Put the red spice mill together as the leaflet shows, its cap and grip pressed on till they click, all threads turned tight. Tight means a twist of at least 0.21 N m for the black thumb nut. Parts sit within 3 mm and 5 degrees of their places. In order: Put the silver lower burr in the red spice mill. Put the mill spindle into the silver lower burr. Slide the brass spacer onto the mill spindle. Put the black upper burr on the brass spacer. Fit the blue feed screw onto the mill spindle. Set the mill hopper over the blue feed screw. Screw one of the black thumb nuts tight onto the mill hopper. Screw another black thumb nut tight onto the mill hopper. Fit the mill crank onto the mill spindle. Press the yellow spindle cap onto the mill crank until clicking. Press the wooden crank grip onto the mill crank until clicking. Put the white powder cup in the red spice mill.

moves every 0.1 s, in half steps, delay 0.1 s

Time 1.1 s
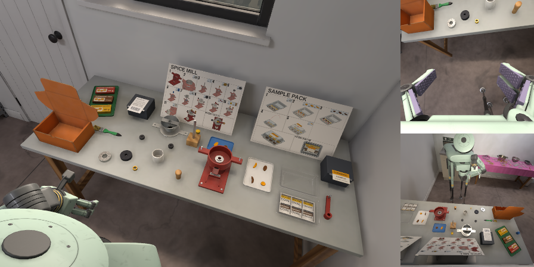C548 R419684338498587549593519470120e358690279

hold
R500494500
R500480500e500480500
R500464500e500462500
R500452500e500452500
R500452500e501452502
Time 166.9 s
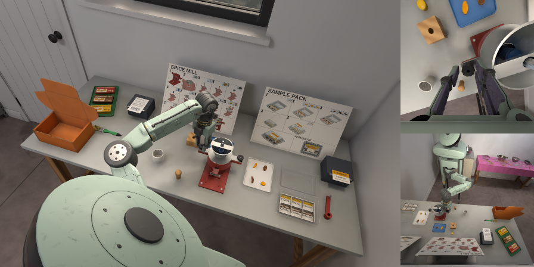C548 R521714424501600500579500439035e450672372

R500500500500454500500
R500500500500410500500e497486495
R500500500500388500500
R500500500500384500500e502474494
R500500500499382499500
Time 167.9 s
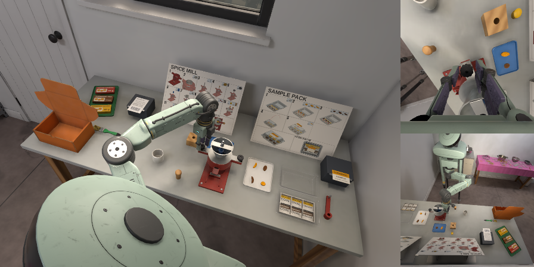C548 R521714424500600501544499590035e450663369

R499500499499382499500
R500500500499386499500e499498499
R500500500499386499500
R500500500500384500500
R500500500500382500500e500502500
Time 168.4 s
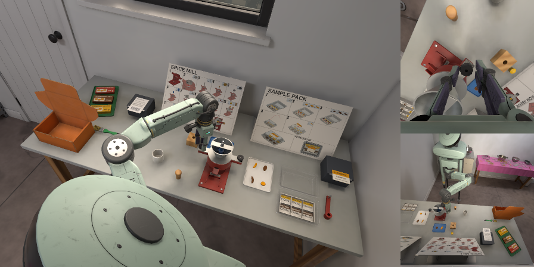C548 R521714424500600500443500582035e450660368

R500500500499384499500
R500500500499384499500e499504501
R500500500500382500500
R501500499500382500500
R500500500499386499500e499508501
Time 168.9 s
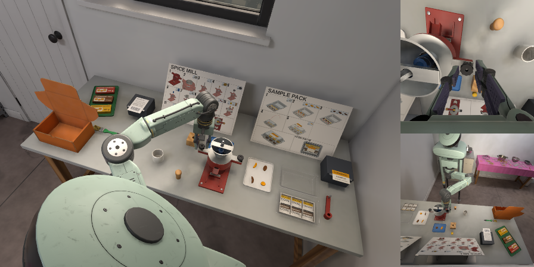C548 R521714424500600500400500492035e451659368

R500500500499386499500
R500500500500382500500
R500500500500382500500e500498500
R500500500500386500500
R499502501499384499500
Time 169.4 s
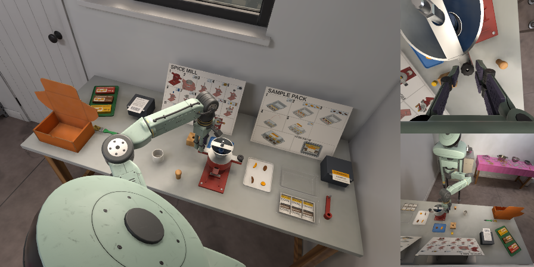C548 R521714424500600500456500410035e450660368

R500500500500390500500
R500500500500430500500
hold
hold
hold
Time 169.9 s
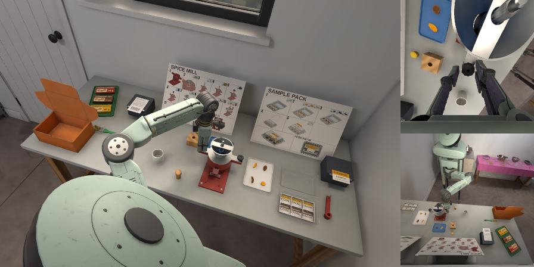C548 R521714424500600500507500400035e451658367

R500500500500500500481
R500500500
hold
hold
hold
hold
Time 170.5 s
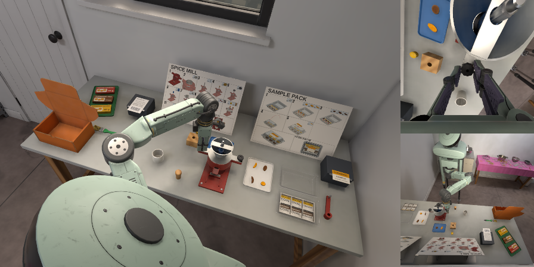C548 R521714424500600500507500400027e451658367

R500500503501526499500
R500500503501570499500e496514504
R500500503501602499500
R499500501501614501500e496524507
R499500501501618501500
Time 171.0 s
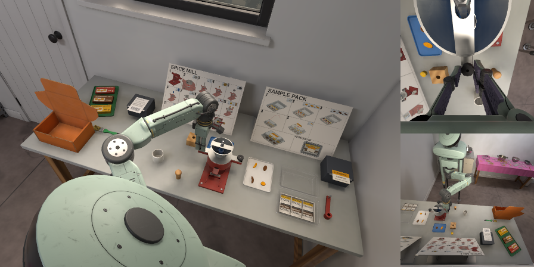C548 R521714424500600500447500415027e450662368

R499500501503618500500e496524507
R499498501501614499500
R499498501501616499500e498520506
R499498501503618500500
R497498500503616500500
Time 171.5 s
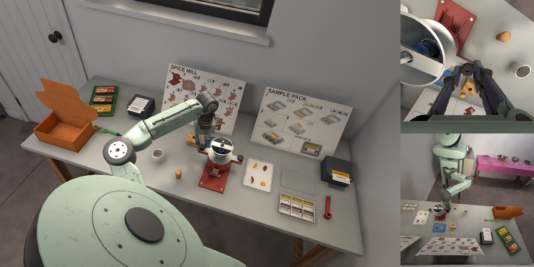C548 R521714424500600500400500493027e450667370

R497498500501616501500e500518506
R496498502501616501500
R496498502501616501500e502510504
R496498502501616501500e500488497
R496498502501616501500e498486496
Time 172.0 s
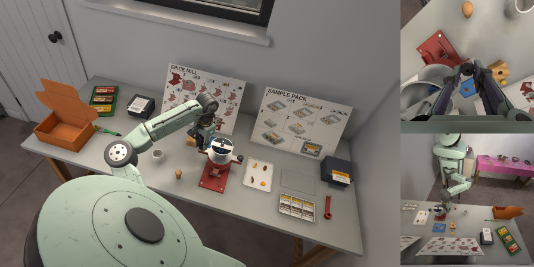C548 R521714424501600500453501588027e450671371

R497498503501616501500
R496498504501614501500e502514504
R496498504503618500500e500492497
R496498504503616500500e495486493
R496498504504616501500e499496499
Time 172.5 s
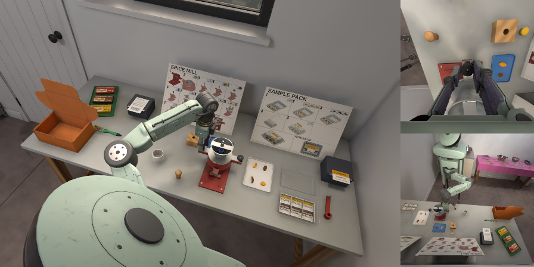C548 R521714424501600499553500585027e450671371

R496498504504616501500
R499498504503616500500e501492499
R499498504503614500500e498484496
R499498504503616500500e499498499
R499498504503616500500e500512503
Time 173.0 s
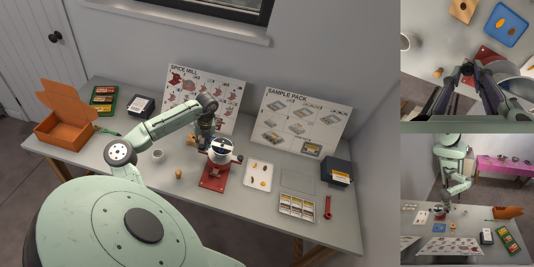C548 R521714424500600499600500497027e450671371

R499498504503616500500
R499498504503592500500e500512503
R499498504501546499500
hold
hold
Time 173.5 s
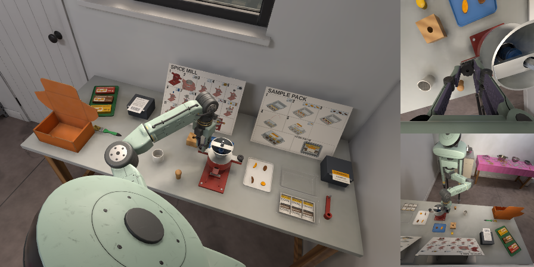C548 R521714424500600500579500439027e450674372

R500498503501500499510
R500498503503500500508
hold
R500500500500498500500
R500500500499490499500
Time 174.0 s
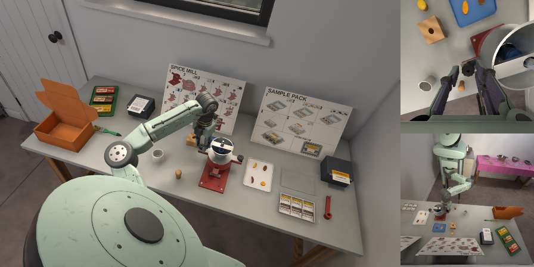C548 R521714424500600500579500439035e450674372

R500500500499454499500
R500500500500412500500e498484496
R500500500500388500500
R500498500500384500500e500478494
R500500500499384499500e500480494
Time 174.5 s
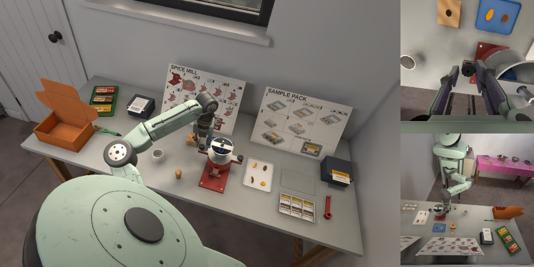C548 R521714424500600500600500497035e450672371

R500500500499384499500e501474493
R501500499499382499500
R500500500500382500500e501476493
R500500500500384500500
R500500500500384500500e502474491
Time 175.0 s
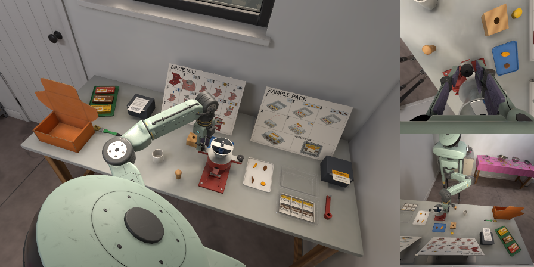C548 R521714424500600500543499590035e450665369

R500500500499384499500
R500498500499382499500e504470490
R500500500499382499500e501486496
R500500500500384500500e500500500
R500500500500384500500
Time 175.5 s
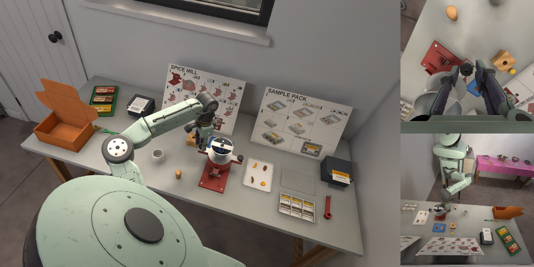C548 R521714424500600500443500582035e450661368

R500500500500384500500
R500500500499384499500e500500500
R500500500499384499500
R499500501499384499500e497508503
R500500500500386500500
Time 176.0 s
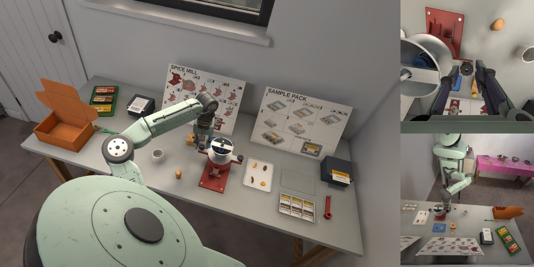C548 R521714424500600500400500492035e450660368

R500500500500386500500
R500500500500384500500e500502500
R500498500500384500500
R500500500499390499500
R500500500500428500500
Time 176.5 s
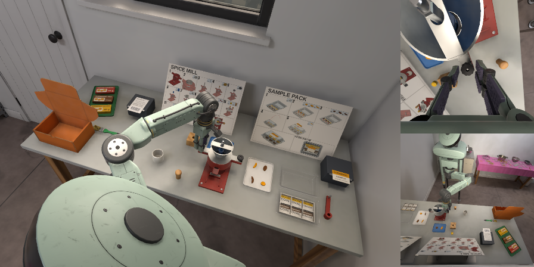C548 R521714424500600500448500415035e450660368

R500502500500474500500
hold
hold
R500500500500502500481
hold
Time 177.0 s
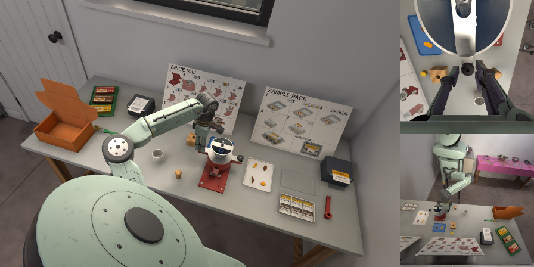C548 R521714424500600500467500406035e451659367

R500500500500500500500
hold
hold
hold
R501500501501508499500
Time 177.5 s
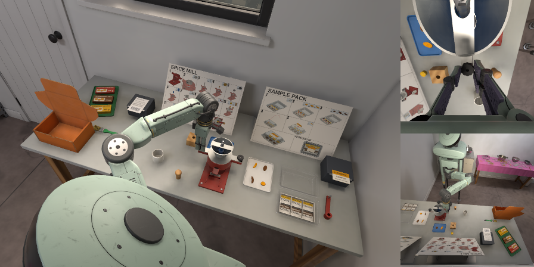C548 R521714424500600500466500406027e451659368

R501500501501544499500
R501500501500584500500e498518506
R500500500501606501500
R500500500503610500500e496522507
R500500500500610500500
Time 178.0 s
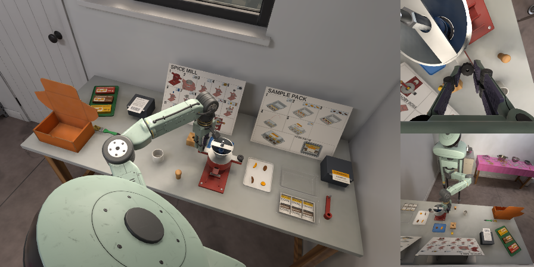C548 R521714424500600500414500449027e450664369

R500500500500612500500e498522506
R499500499500612500500
R497500500500614500500e496522504
R497500500500610500500
R497500500500612500500e499518504
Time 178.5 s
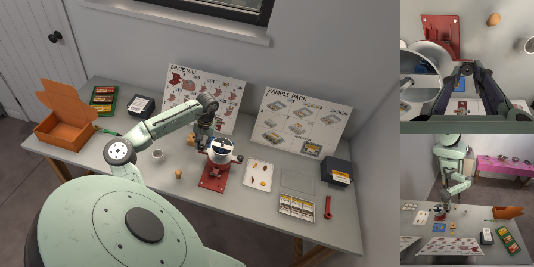C548 R521714424500600500411500545027e450670371

R497500500501612501500
R496500502501612501500e497518503
R496500502501610501500e497496497
R496500502501610501500e497484495
R495498503501610501500
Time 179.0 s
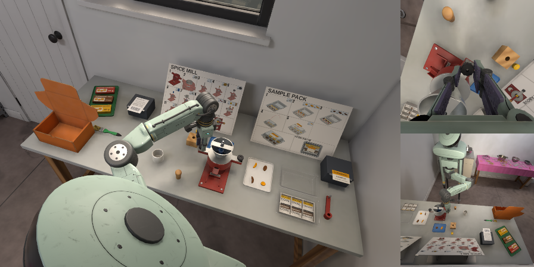C548 R521714424501600500491500600027e450671371

R495498503501608501500e499510501
R496498504501612501500e500504500
R496498504503608500500e500480494
R496498504503594500500
R496498504503582500500e499498499
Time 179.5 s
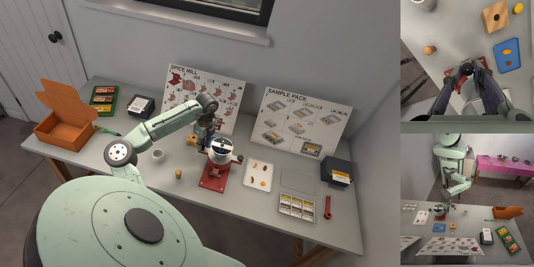C548 R521714424501600499575500566027e450671371

R499498504503576500500
R499498504503572500500
R499498501501574501500e501502501
R499498499501570501500e498476493
R499498499500544500500
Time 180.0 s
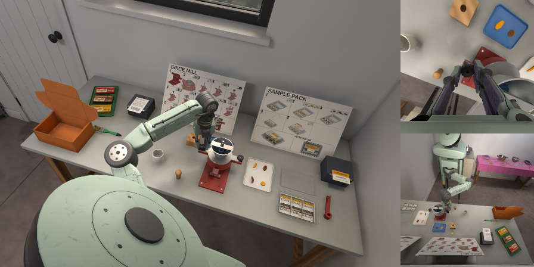C548 R521714425500600500600500507027e450671371

R499498499500520500500
hold
hold
R499500499500520500500
R499500499500536500500e500500500
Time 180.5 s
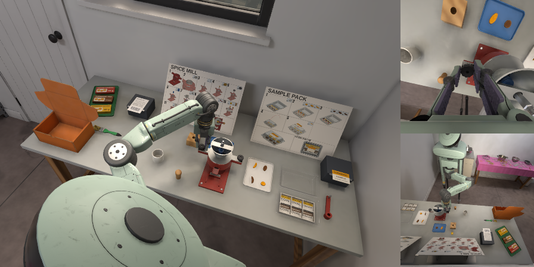C548 R521714425501600500600499495028e450671371

R499500499500544500500
R497500500500542500500
R499498501500526500500
R499500501501510501500
hold
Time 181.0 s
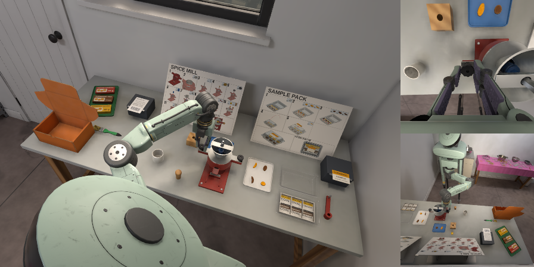C548 R521714424501600500595499468027e450672371

hold
R499500501499518501500
R499500501500536500500e501500501
R499500501500544500500
R497500500501542501500
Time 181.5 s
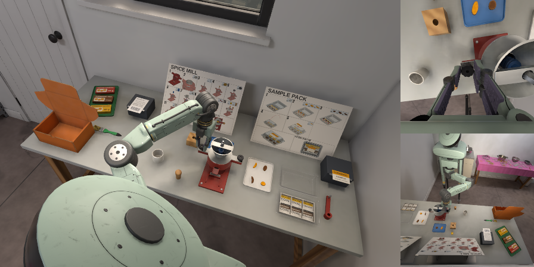C548 R521714424501600500587499450027e450672372

R497500500501526501500
R497500500500512500500
hold
hold
R497500500499502501510
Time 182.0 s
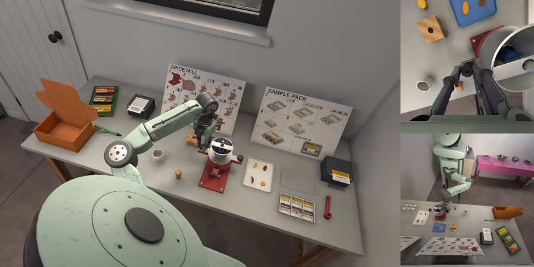C548 R521714424501600500580500441027e450673372

R497500500499502501509
R497500500
R500500500500500500500
hold
hold
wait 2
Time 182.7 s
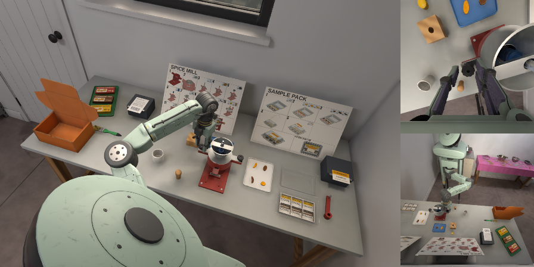C548 R521714424500600500580500440037e450673372

R501500499
hold
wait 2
R500476500
R500452500e508470497
R506426500504500498500e511458494
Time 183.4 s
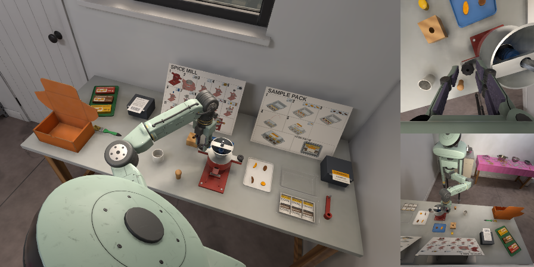C548 R521709424500600500580500440037e451671372

R514412499508498494512e511458494
R534410498516498488500e505464491
R551420497526498483500e499470489
R570434487530498478500e496478489
R579450477530498478500e497486492
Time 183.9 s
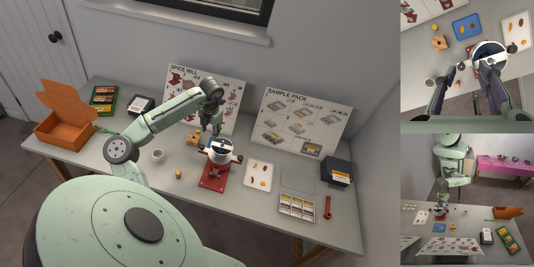C548 R531688423512598517581500441049e452662369

R588474461526500480500e501494499
R597496447522502482500e509500505
R597514439516504485500e518502510
R594526436513506488500e525504514
R592534435512506489500e532504518
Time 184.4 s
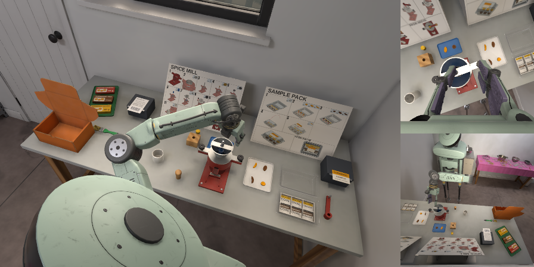C548 R555688410526590535580500440049e456660371

R591538434511508491500e541504520
R588538434508508491500e547502520
R588538434508506491500e552500519
R587538435508506491500e561496519
R588540434509506492500e569494518
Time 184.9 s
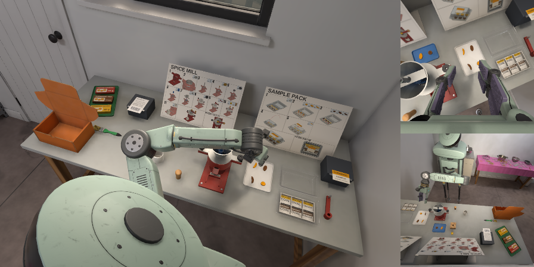C548 R577697395534585540577500436049e465660375

R587538435508506494500e578502521
R592538435507506493500e594530527
R593536440504506496500e602534524
R596538443e608522513
R597536447499502501500e612506500
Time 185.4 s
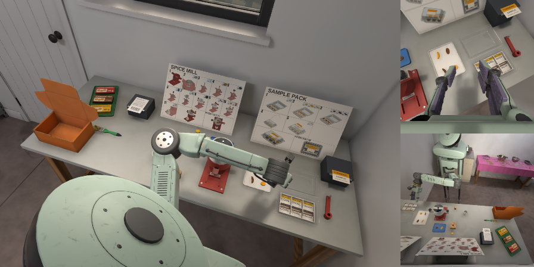C548 R603707377539581543574500432049e494664381

R599538451495502503500e614508492
R600536460491502508500
R603536463488500511500
R604534467485498514500
R603534471482498514500e617522459
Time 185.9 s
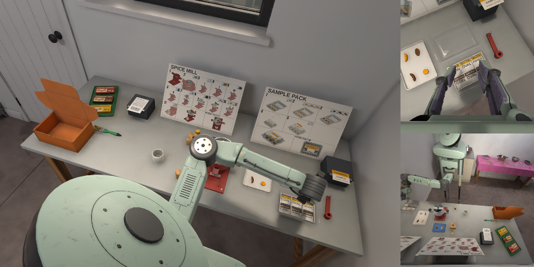C548 R630717366532588536574500432049e526668376

R605534475481496515500
R606534476481496515500
R601538477483498517500
R588542479485498514500
R553544488491498508500
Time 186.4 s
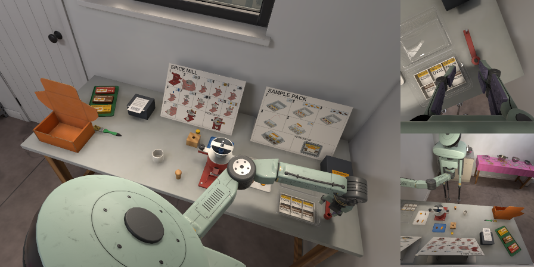C548 R656727360517596521576501434049e556677359

R522540496e519518482
R506526502
R501508501
hold
R499500501
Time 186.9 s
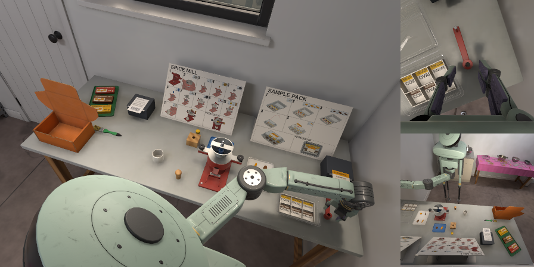C548 R659733359516597520576501435049e559679356

hold
hold
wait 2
R505514507500502500500
R509530511499504499500
R508544509
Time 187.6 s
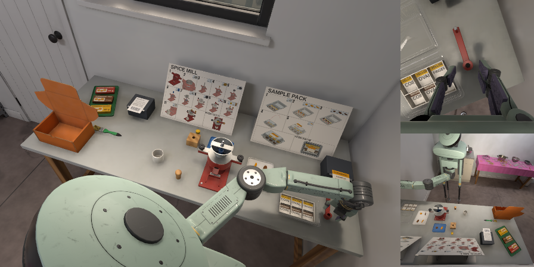C548 R660736361517597519575500434049e559681357

R504546504500502500500
R501540501
R501530499
hold
R500504500
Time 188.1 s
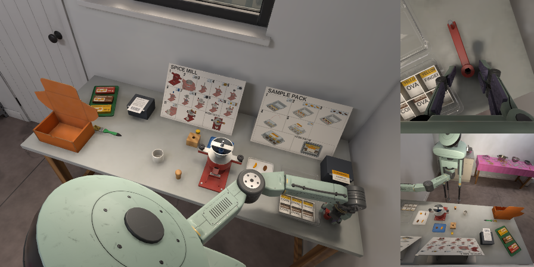C548 R660744361517597519574500433049e560686357

hold
R500500500500500500469
hold
hold
hold
hold
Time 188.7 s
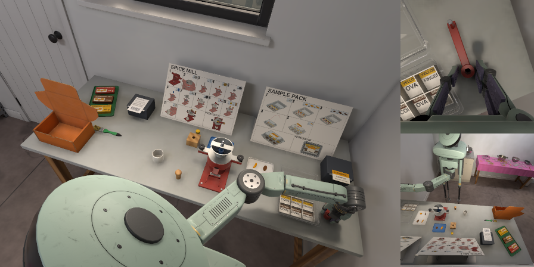C548 R660744361517597519574500433028e560686357

hold
hold
hold
hold
hold
R499480499
